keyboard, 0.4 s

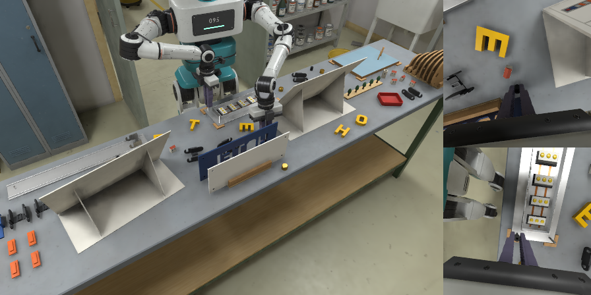R -67 888 1168, 0 100 1, 51 0 -86, 14. L 185 918 940, 7 98 -19, 94 0 35, 14. Base. Camera 940, 0 71 70, 100 1 0

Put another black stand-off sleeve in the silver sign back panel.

R> f8 s1 z10 L> x14
